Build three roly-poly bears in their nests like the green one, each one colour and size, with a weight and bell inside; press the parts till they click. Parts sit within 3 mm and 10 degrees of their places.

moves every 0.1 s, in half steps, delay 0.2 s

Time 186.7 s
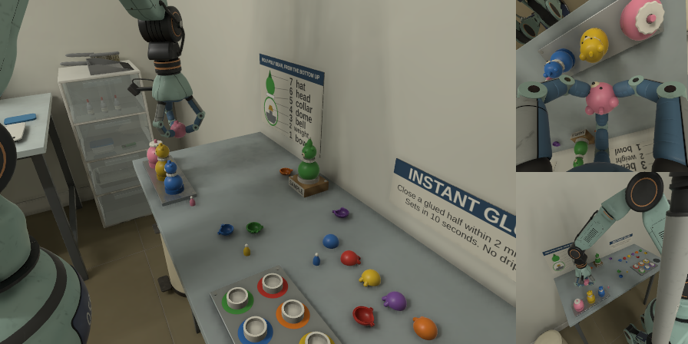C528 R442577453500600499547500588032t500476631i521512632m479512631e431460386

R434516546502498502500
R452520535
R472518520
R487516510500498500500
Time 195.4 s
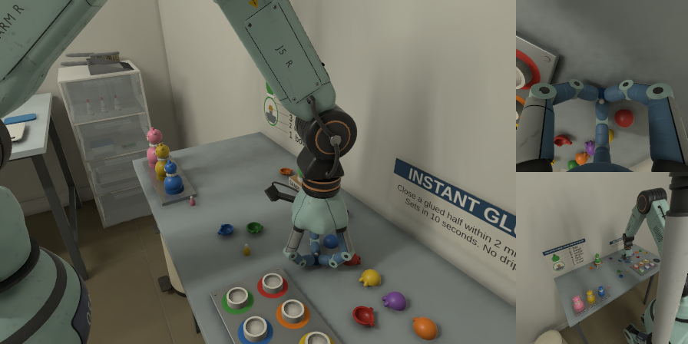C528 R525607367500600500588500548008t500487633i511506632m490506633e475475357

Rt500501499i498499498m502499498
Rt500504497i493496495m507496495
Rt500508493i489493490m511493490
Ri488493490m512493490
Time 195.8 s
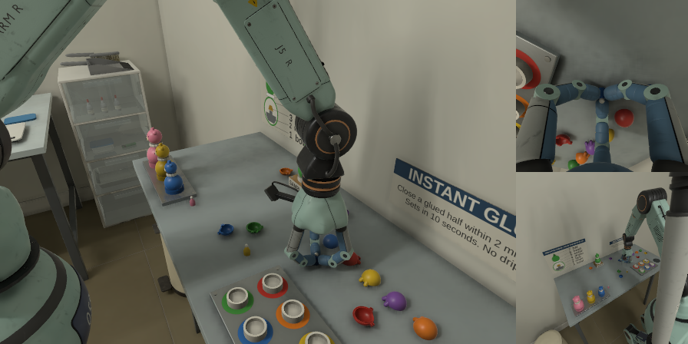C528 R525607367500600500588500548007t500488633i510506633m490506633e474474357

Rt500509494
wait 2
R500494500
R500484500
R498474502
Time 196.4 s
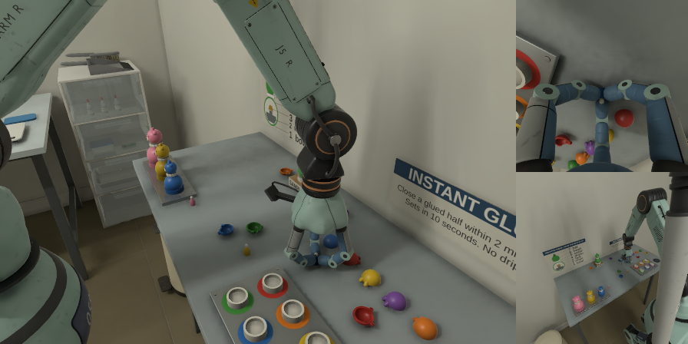C528 R525607367500600500588500548007t500488633i510506632m490506633e474474357

R493466505
R478460517
R462460530
R444464546
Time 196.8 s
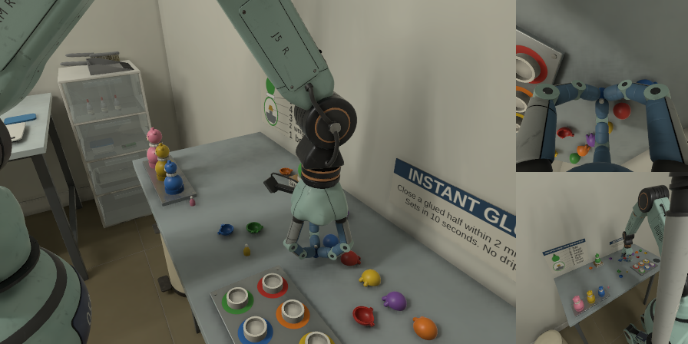C528 R523599369500600500588500548007t500488633i510506632m490506633e469469357

R429470556
R420476564
R416480566
R414482566
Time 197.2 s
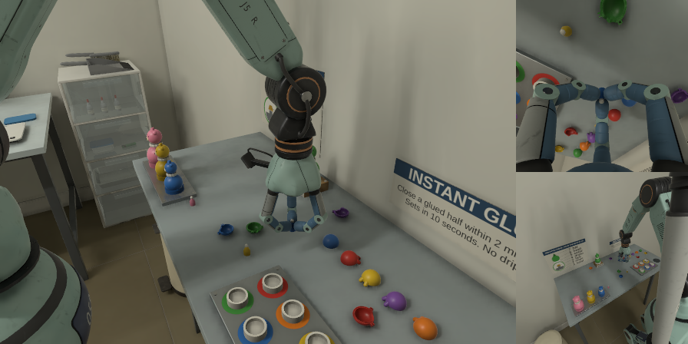C528 R511593378500600500588500548007t500488633i510506632m490506633e458462360

R414482566
R418482566
R417482568
R414484566
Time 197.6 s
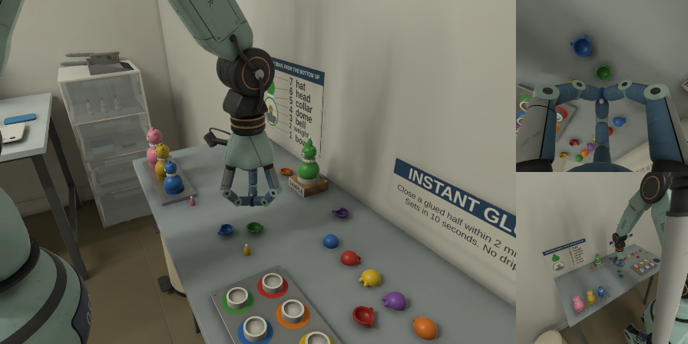C528 R492589393500600500588500548007t500488633i510506632m490506633e447456364

R416482566
R416482566
R417482568
R417486568
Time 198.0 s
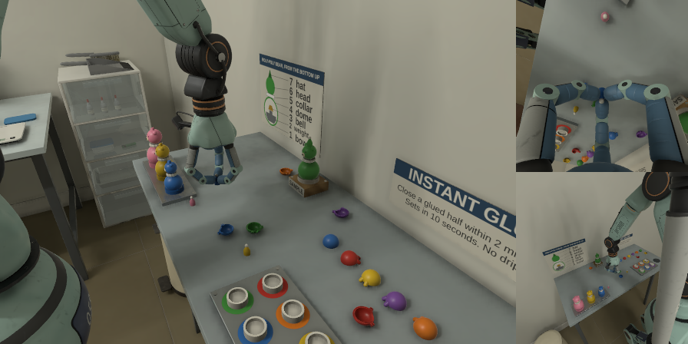C528 R473585407500600500588500548007t500488633i510506632m490506633e438453366

R418490566
R426494561
R436496551
R455498537500500500500
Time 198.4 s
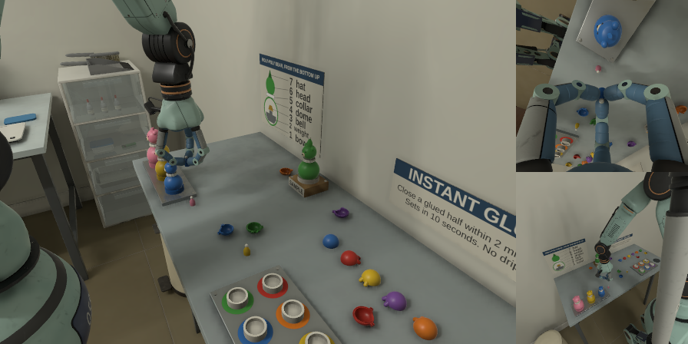C528 R455582422500600500588500548007t500488633i510506632m490506633e433453370

R471500522
R487500512
R499500504502500502500
hold
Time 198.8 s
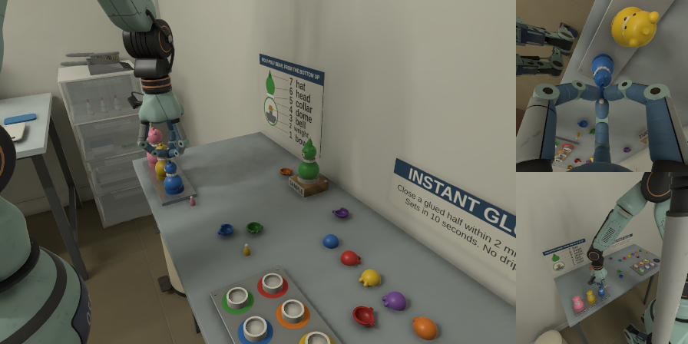C528 R446582429500600499588500548007t500488633i510506632m490506633e431454373

hold
hold
R500504500
R500506500
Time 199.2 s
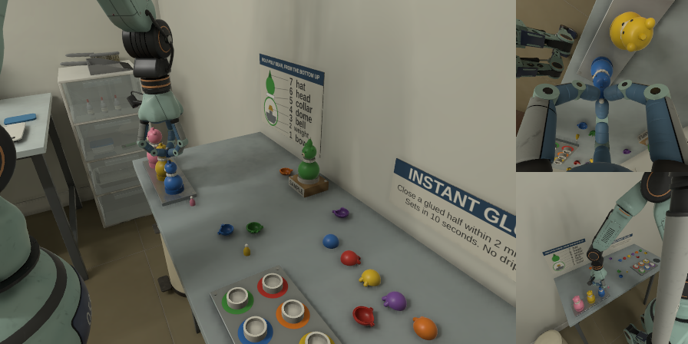C528 R446582429500600500588500548007t500488633i510506632m490506633e431454373

R500506500
R500506500
R500508500
R500510500
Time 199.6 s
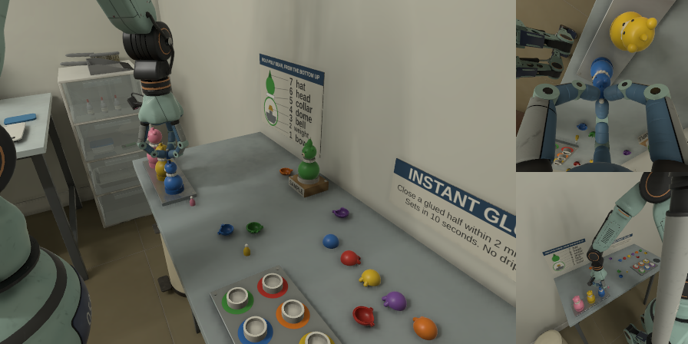C528 R446583429500600500588500548007t500488633i510506632m490506633e432454374

R500510500
R500510500
R500508500
R500508500
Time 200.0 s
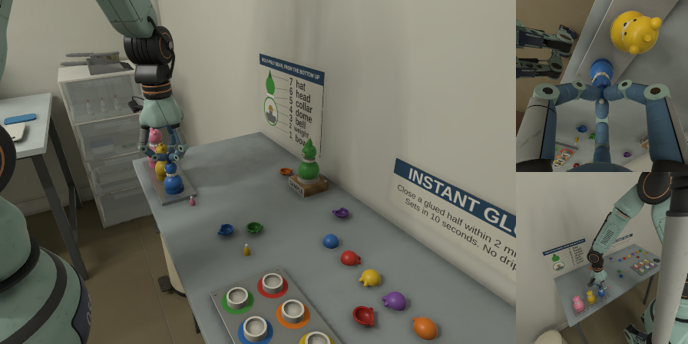C528 R446585429500600500588500548007t500488633i510506632m490506633e432455375

R500506500
R500506500
R500506500
hold
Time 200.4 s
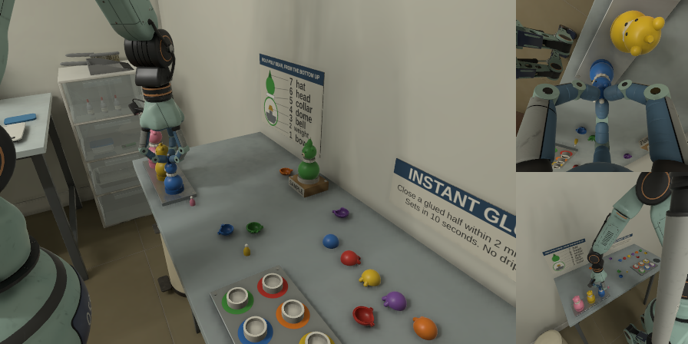C528 R446586429500600500588500548007t500488632i510506632m490506632e433455376

hold
R500504500t500504497i494496495m507496495
R500502500t500500501i499500500m501500500
R500500500t500498500i502501500m498501500
Rt500496500i504502500m496502500
R500498500t500493500i506504500m493504500
R500496500i505503500
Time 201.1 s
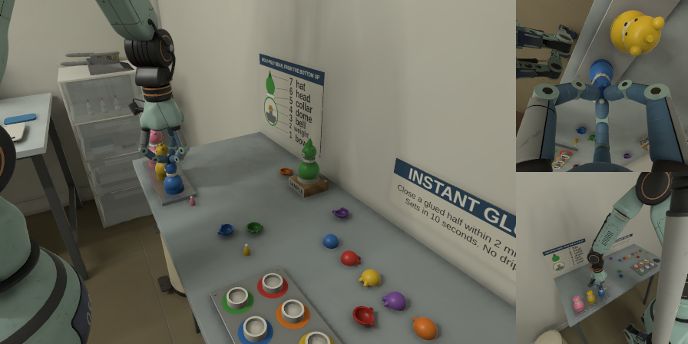C528 R446586429500600500588500548009t500487633i511506632m489506632e433455376

R500492500m497502500
R498486500t500498500i503501500m498501500
R498478500i502501500
R502474500
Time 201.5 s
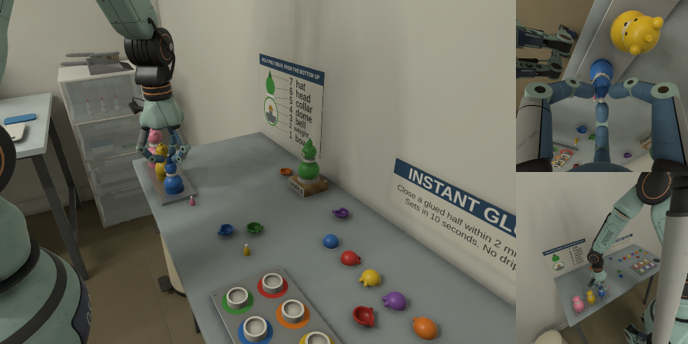C528 R446585429500600500588500548022t500481633i516509632m484510632e432455375

R507476493500496500500
R514480484500490500500
R526488470500484500500
R536496457500478500500
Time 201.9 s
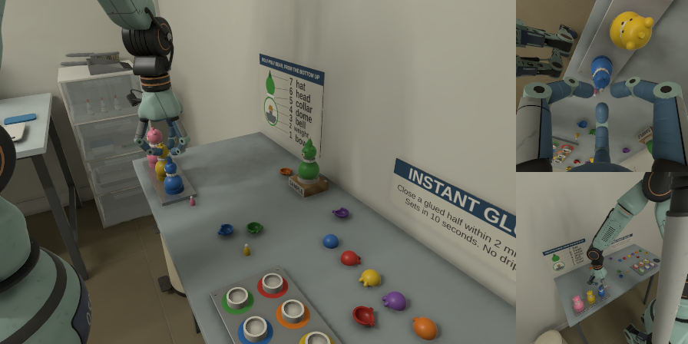C528 R447579428500600500587500550024t500480633i518510632m483510632e431452370

R547504445498470500500
R554512438498466500500
R555520434500464500500
R555524434500464500500
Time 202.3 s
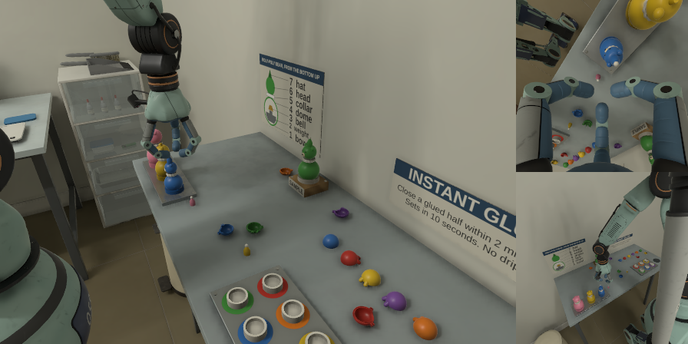C528 R456579418499600500576500565024t500480633i518510632m483510632e432451365

R553528434498464498500
R553530434498464498500
R554530436500466500500
R556530436500464500500
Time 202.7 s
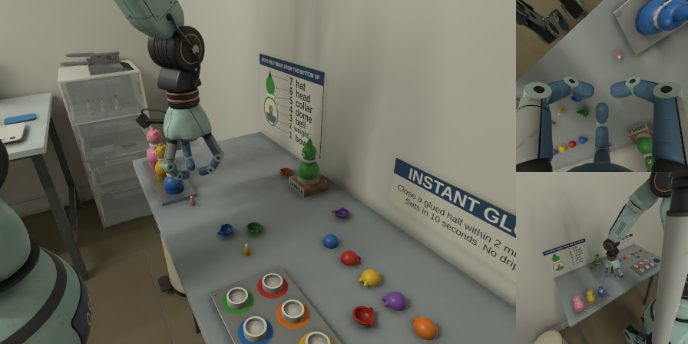C528 R468585403500600500555500583024t500480633i518510632m483510632e437452363

R555530434500464498500
R554530436500464498500
R553532434498464498500
R554530438498466500500
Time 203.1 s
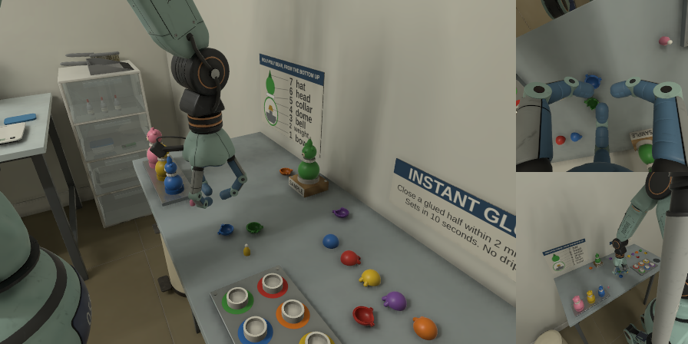C528 R480591389500600501531499595024t500480633i518510632m483510633e445455361

R547530447500470500500
R536528457500476498500
R522522473498484498500
R512514486498492498500
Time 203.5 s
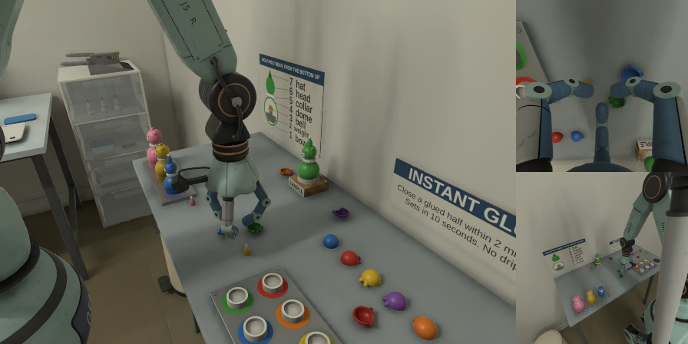C528 R491598376499600501508499600024t500480633i518510632m483510633e455459360

R505508495
hold
R500500500500500500500
hold
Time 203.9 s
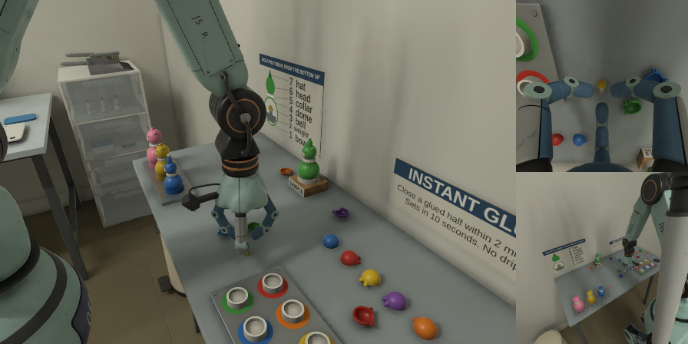C528 R494601373500600500502500600024t500480633i518510632m483510632e457461360

hold
R500504502
R502512502
R502520502
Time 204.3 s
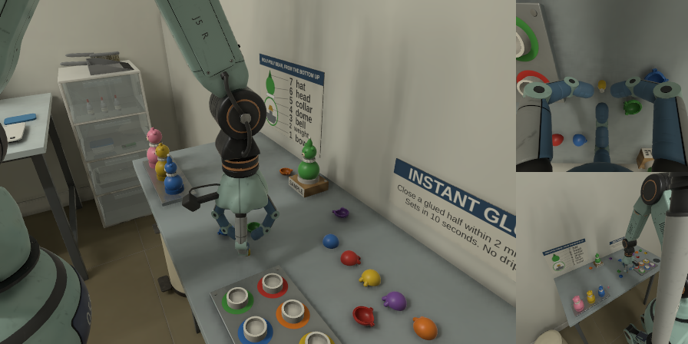C528 R494601373500600500502500600024t500480633i518510632m483510633e457461360

R500524500t500501500i499500500
R500522500t500503498i496498498m504498498
R500516500t500503500i497498500m502499500
R500510500t500503499i496498498m504498498
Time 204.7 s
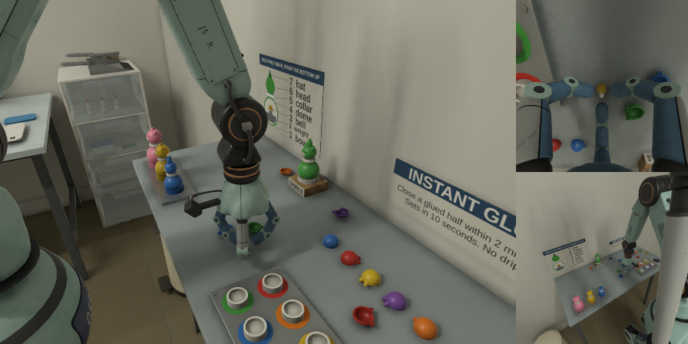C528 R494605373500600500503500600024t500481633i517510632m483510632e461464361

Rt500499501i501500501m499500501
Rt500502499i496498498m504497498
Rt500503501i497498501m503498501
Rt500504501
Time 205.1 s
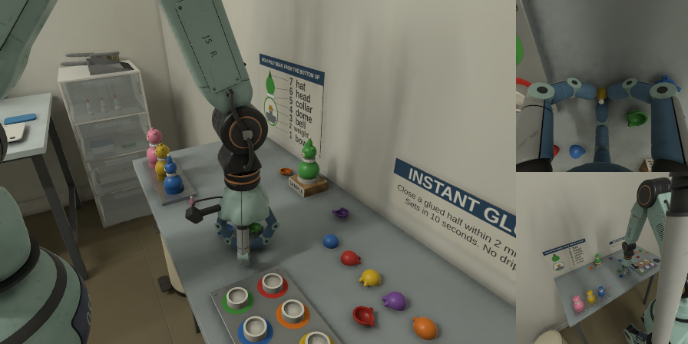C528 R494607373500600500503500600017t500483632i514508631m486508631e462465362

Rt500504501i497499502m503499502
Rt500504500i496498501m504498501
Rt500505500i496498500m504498500
Rt500501499i498498498m503499498
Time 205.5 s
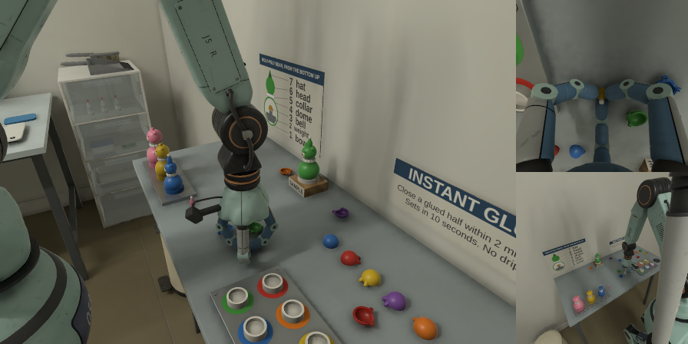C528 R494607373500600500503500600009t500487633i511506633m489506633e462465362

Rt500504496i493496494m507496494
Rt500508493i489493490m511493490
Ri488493490m512493490
hold
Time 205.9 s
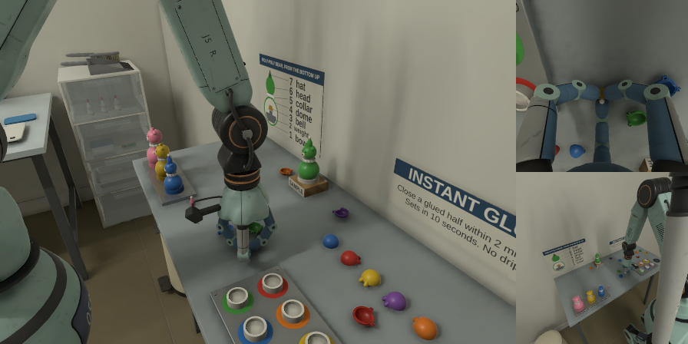C528 R494607373500600500503500600007t500488633i510506633m490505633e462465362

hold
R500492500
R500484500
R498474502
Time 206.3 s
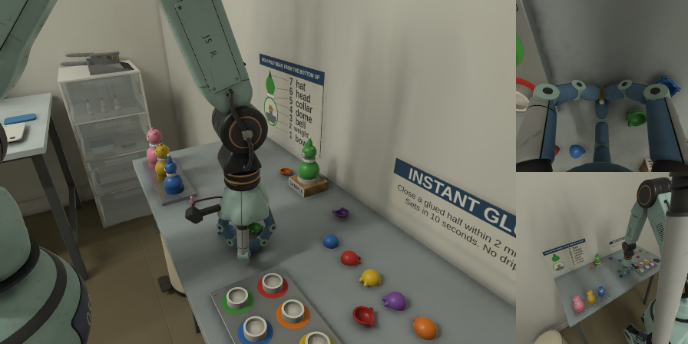C528 R494606373500600500502500600007t500488633i510506633m490505633e461464361

R495464507
R484458518
R472458534
R459460552
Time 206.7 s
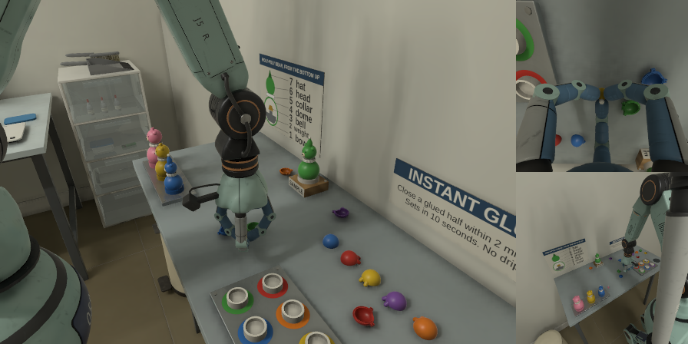C528 R491598376500600500503500600007t500488633i510506633m490505633e455459360

R448462566
R442464575
R440466577
R440466579
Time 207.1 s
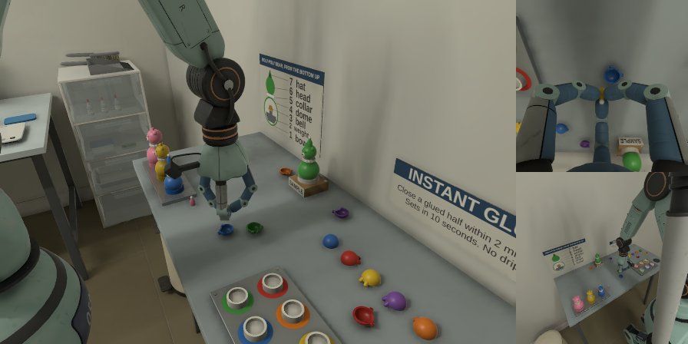C528 R480590391500600499503501600007t500488633i510506633m490505633e444454362

R438466579
R438466579
R440468577
R440472579
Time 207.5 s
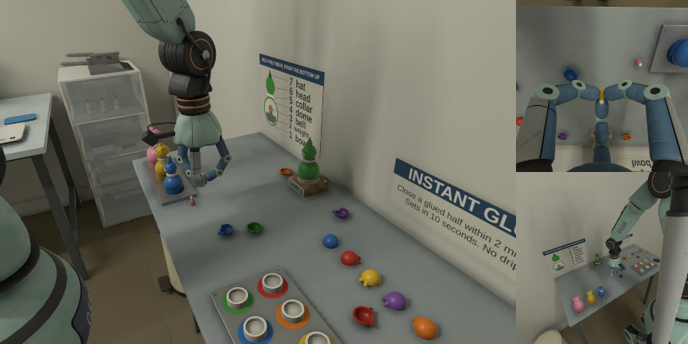C528 R468583406500600499502501600007t500488633i510506633m490505633e436452363

R438476579
R438482579
R440490579502500500500
R440498579
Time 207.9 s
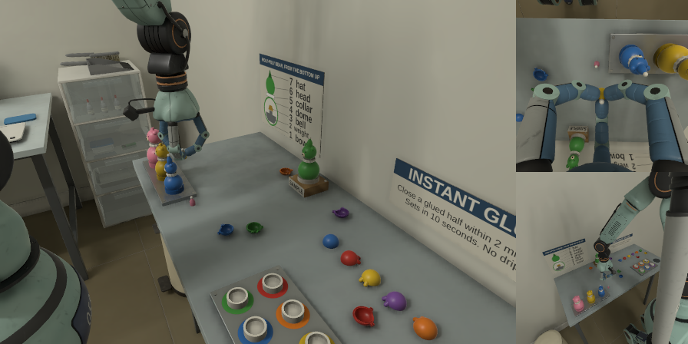C528 R454577423500600499502501600007t500488633i510506633m490505633e432452367

R440502579
R445504570
R454506559
R467506541
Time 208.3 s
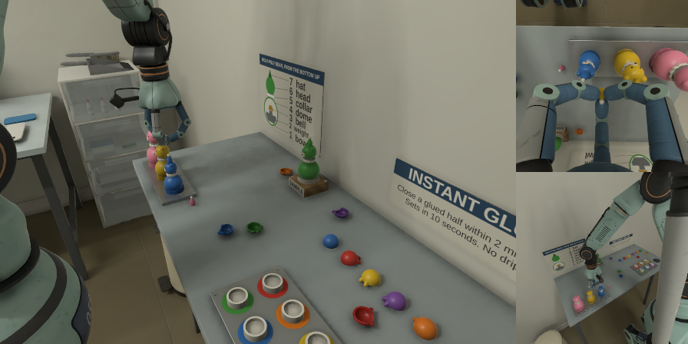C528 R440577441501600500503500600007t500488633i510506633m490505633e430455377

R479504525
R491502511
hold
hold
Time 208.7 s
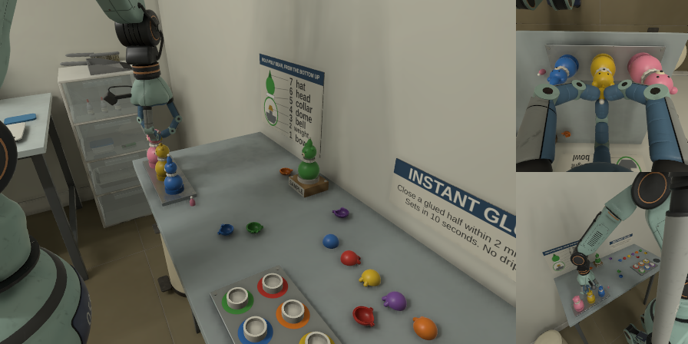C528 R436578446500600500502500600007t500488633i510506633m490505633e428457382

R500500500
R500502502
R500506502
R500506502
R500506502
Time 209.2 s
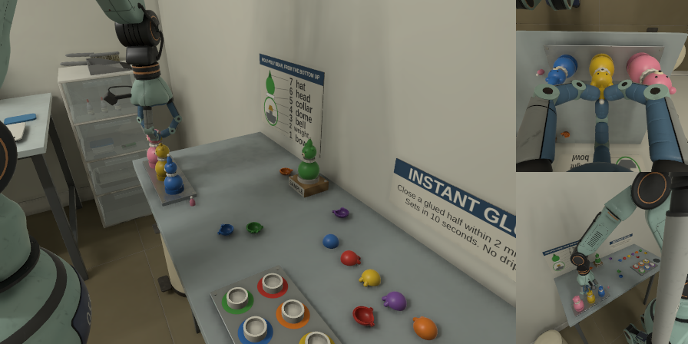C528 R436579446500600500502500600007t500488633i510506633m490505633e428457382

R500508502
R500510500
R500510500
R500510500
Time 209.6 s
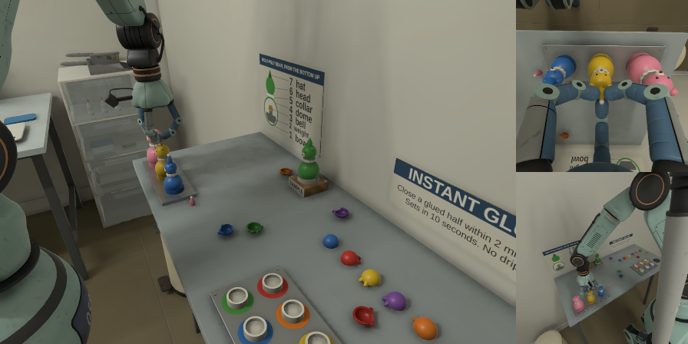C528 R436580446500600500502500600007t500488633i510506633m490505633e429458383

R500510500
R502508500
R502504498
R500506498
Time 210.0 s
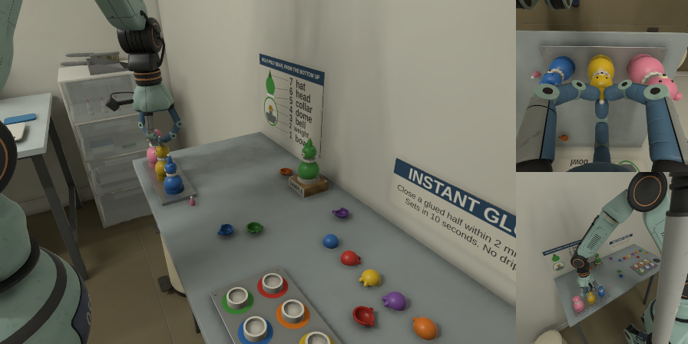C528 R436582446500600500503500600007t500488632i510506633m490505633e429459384

hold
R500506500
R500506500
hold
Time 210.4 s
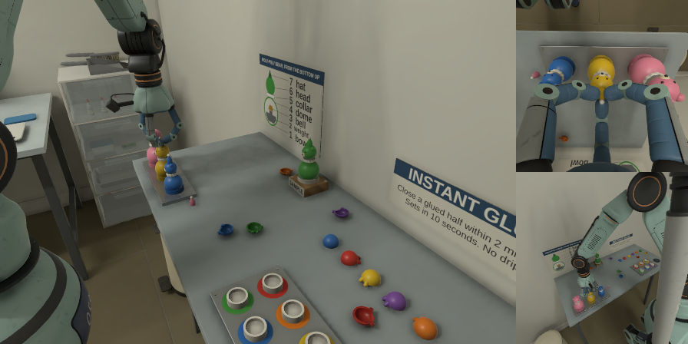C528 R436583446500600500503500600007t500488632i510506632m490506633e429459385

hold
R500502500t500504497i494497495m507496495
R500500500t500501500i499500500m501500500
R500498500t500498500i502501500m498501500
Rt500495500i504502500m496502500
R500498500t500493500i506504500m494504500
R500496500i505503500
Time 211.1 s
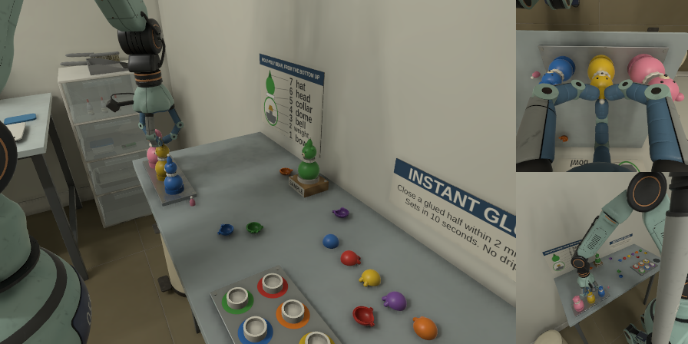C528 R436582446500600500503500600011t500486632i512506632m488506633e429459384

R500490500m497502500
R500486500t500498500i502501500m497501500
R500480500m498501500
R500474498
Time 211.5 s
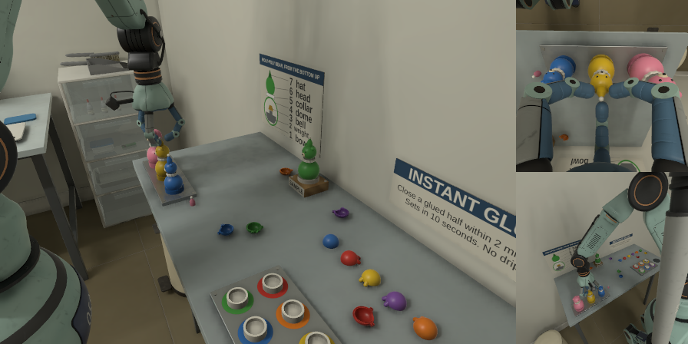C528 R436580446500600500503500600022t500481632i516509633m484509633e429458383

R505474493500496500500
R512480484500492500500
R524488466500484500500
R536494453500476500500
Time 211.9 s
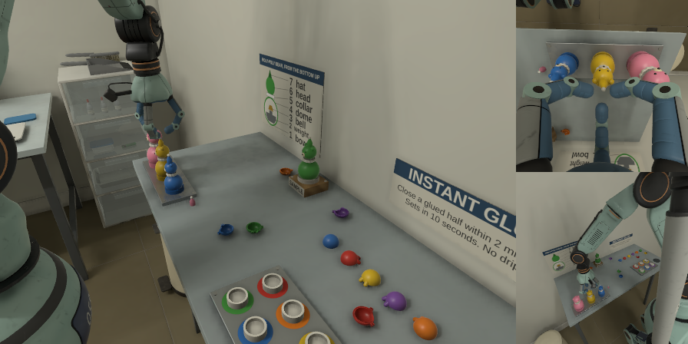C528 R437575444500600500499500600024t500480632i517510633m482510633e428456379

R544500441498472500500
R548506435498468500500
R549512431500466500500
R551518430500466500500
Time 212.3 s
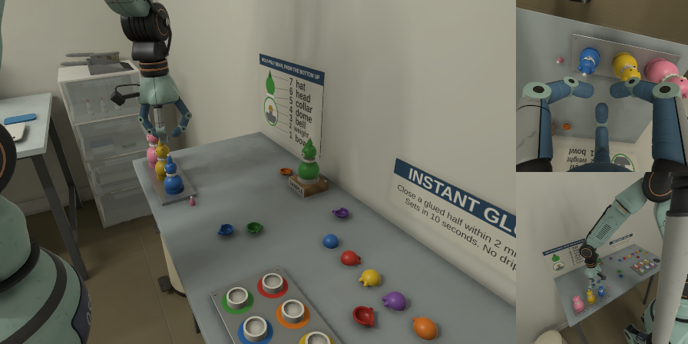C528 R448576430500600500476500597024t500480632i517510633m482510633e430453371

R546528437498470500500
R537542446498474500500
R527560464500480500500
R517572477500488498500
